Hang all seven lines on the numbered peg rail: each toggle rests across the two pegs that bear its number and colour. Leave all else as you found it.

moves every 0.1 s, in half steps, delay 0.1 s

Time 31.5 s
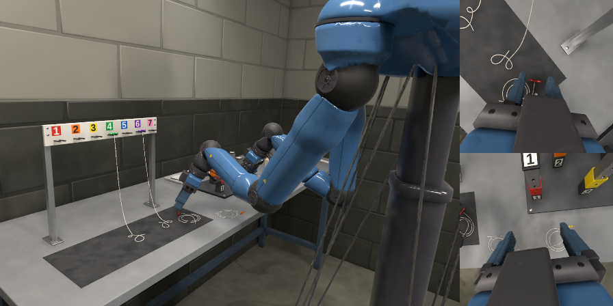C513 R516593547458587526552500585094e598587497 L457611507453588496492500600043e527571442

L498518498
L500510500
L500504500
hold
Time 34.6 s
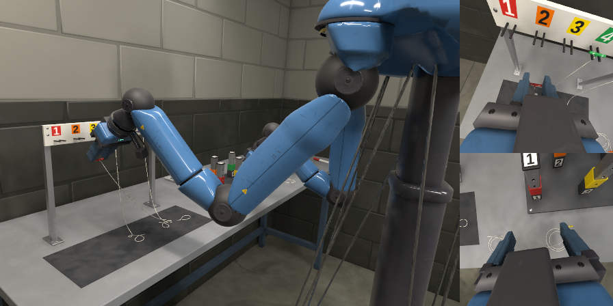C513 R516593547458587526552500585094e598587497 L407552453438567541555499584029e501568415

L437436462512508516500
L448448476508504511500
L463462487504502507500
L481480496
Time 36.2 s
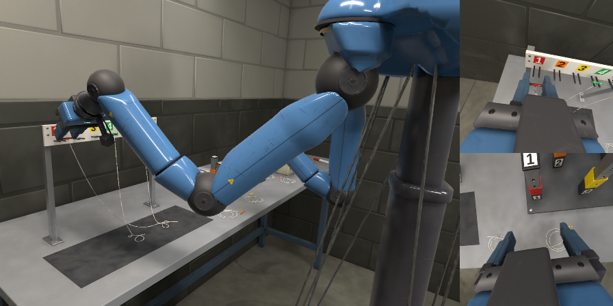C513 R516593547458587526552500585094e598587497 L393538446433556549559500581029e490560409

hold
hold
hold
hold
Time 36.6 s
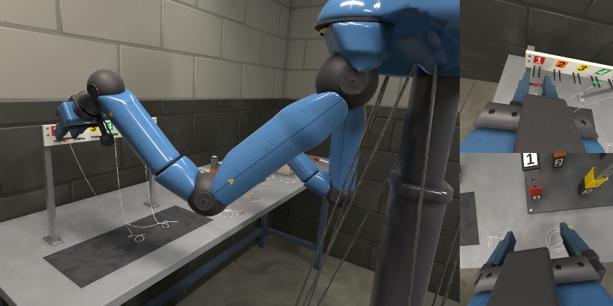C513 R516593547458587526552500585094e598587497 L393538446433556549559500581029e490560409

hold
hold
hold
hold
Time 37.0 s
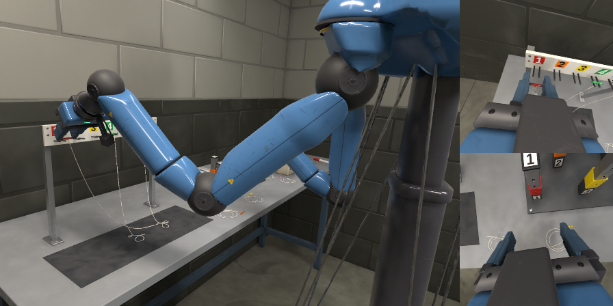C513 R516593547458587526552500585094e598587497 L393538446433556549559500581029e490560409

hold
hold
hold
L484500512
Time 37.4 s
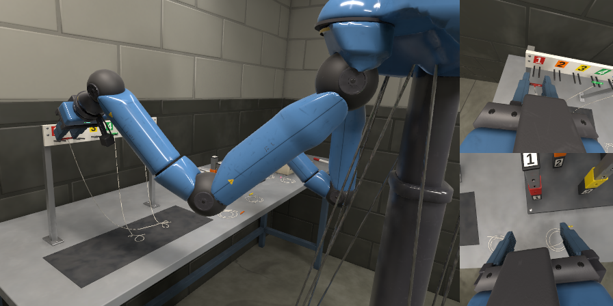C513 R516593547458587526552500585094e598587497 L393538446433556549559500581029e490560409

L470502523
L468504525
L475504517
L486504511
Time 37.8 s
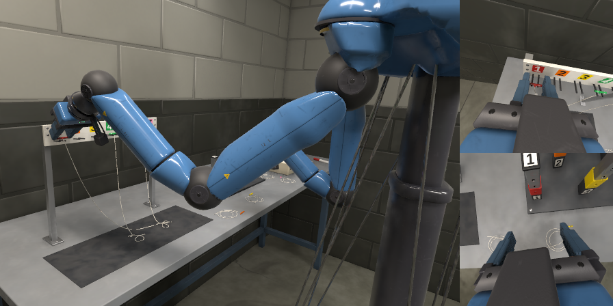C513 R516593547458587526552500585094e598587497 L387539450433556549559500581029e487557411

L495504505502500502514
L500502500
L502500498500500500500
hold
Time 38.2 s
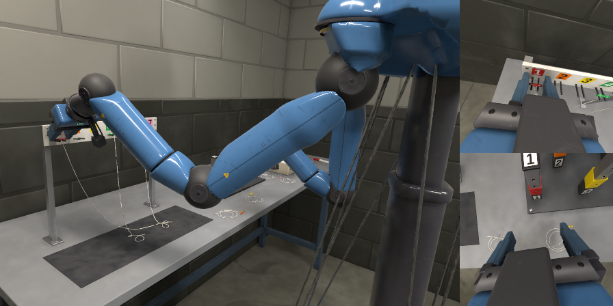C513 R516593547458587526552500585094e598587497 L386540451433555549559500581039e487557411

hold
hold
hold
hold
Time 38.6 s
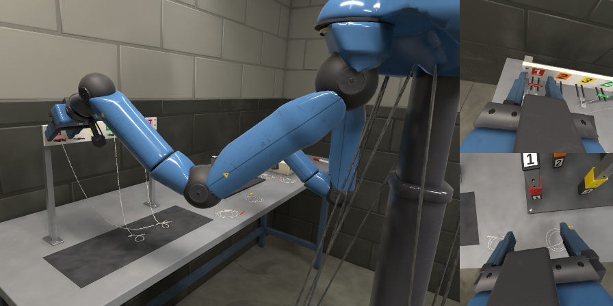C513 R516593547458587526552500585094e598587497 L386540451433556549559500581043e487557411

hold
hold
hold
hold
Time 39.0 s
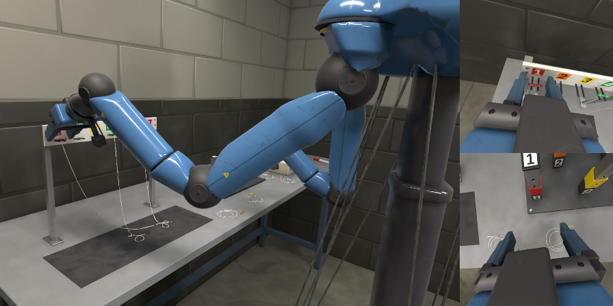C513 R516593547458587526552500585094e598587497 L386540451433556549559500581043e487557411

hold
R504504479500500500460 L518498488
R507512456498500498460 L535500474
R510520430497498495460 L547516453494498493500
R510528412496498493500 L552536436489496486500
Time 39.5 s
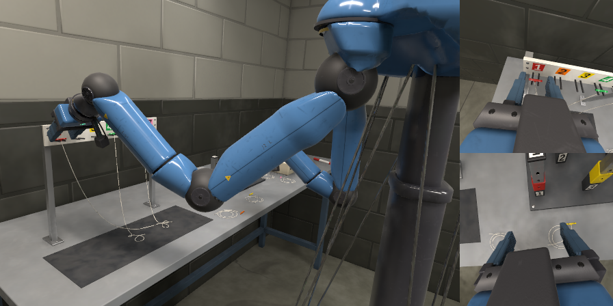C513 R517595542458587525552500585093e601586495 L389540449433556549559500581043e489559410

R511532404497496495465 L548558427488496482500
R509536406495494495500 L543572422485494479500
R504538422495494495500 L541578422485494475500
R498538443 L539580424485494475500
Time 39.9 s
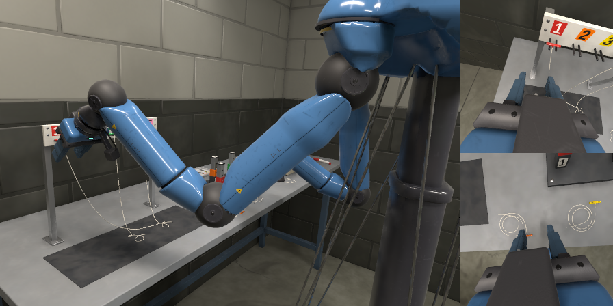C513 R519602522462590523550500587043e611585496 L400551433439568541556500583043e495565404

R495530468498498498500 L533582424485490477500
R495520487 L530582426485488479500
R495510497 L526578429488488480500
L523574434492488483500
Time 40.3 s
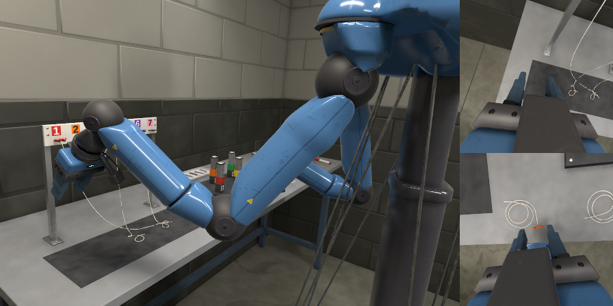C513 R518608514463591521549500587043e614584499 L407569417450581529550500586043e500570399

L518558449496492491500
L513540465497496496500
L508522482498498498500
hold
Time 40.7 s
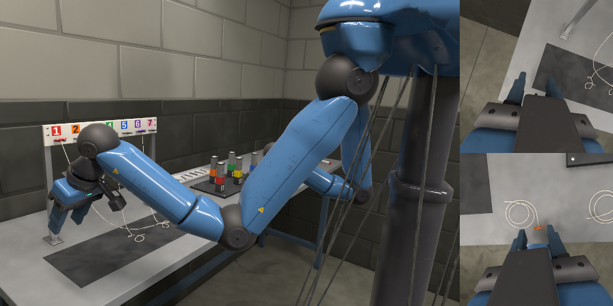C513 R517609514463591520548500587043e614584499 L411582405455586523545500589043e506573396

hold
hold
hold
R491512508
R481526518
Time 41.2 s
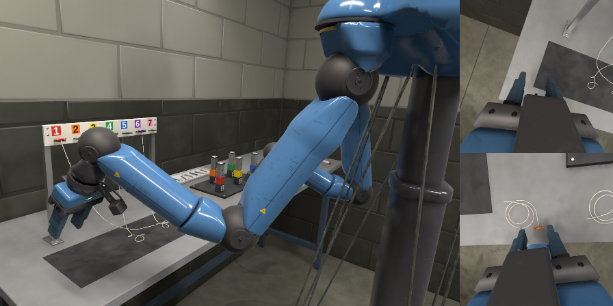C513 R517609514463591520548500587043e614584499 L411583404455587522545500589043e506574396

R483530516
R490530510
R496522503
R500512500
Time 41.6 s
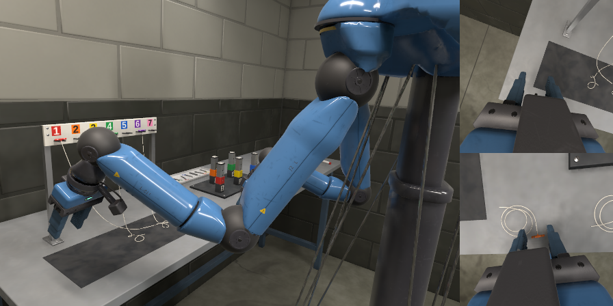C513 R514615517463591520548500587043e612585498 L411583404455587522545500589043e506573396

R502506500
hold
hold
R502502500500500498480
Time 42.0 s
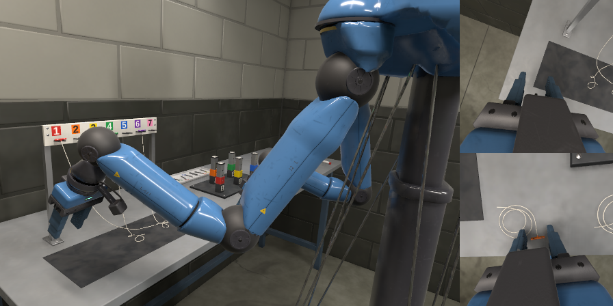C513 R514616517463590521548500588043e613585498 L411583404455586522545500589043e506573396

hold
hold
R500502500500500500500
hold
hold
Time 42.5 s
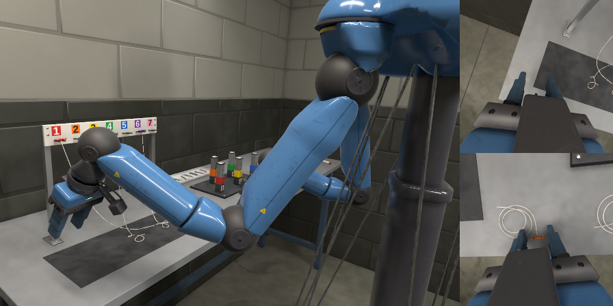C513 R514616517463591521548500588043e612585498 L411583404455586522545500589043e506573396

hold
hold
hold
hold
R500502500500500500494
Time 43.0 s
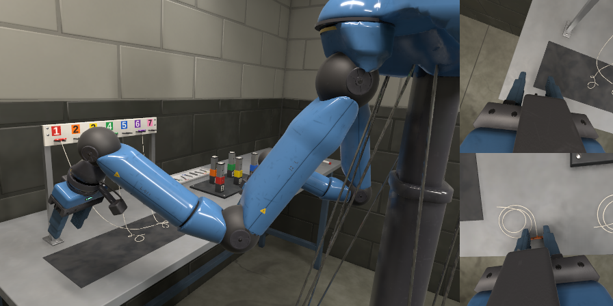C513 R514616517463591521548500587029e612585498 L412583404455586522545500589043e506573396

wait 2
R491486494
R476468484500500502500
R455452473501502504500
R439446464503502505500
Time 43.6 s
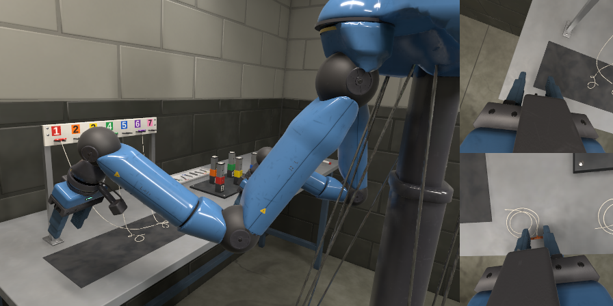C513 R511612515462590521549500587029e609585499 L412583404455586522545500589043e506574396

R428444458503500505500
R423444455503500505500
R423444453503502505500
R423444453501502506500
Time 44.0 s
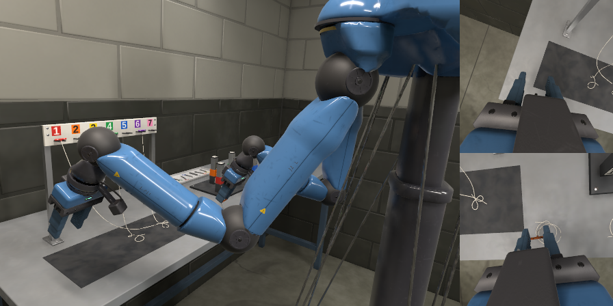C513 R494600506459588524550500587029e591587499 L411583404455587522545500589043e506573396

R422446451501500506500
R422446451503500505500
R423446453503500505500
R423448453504502507500
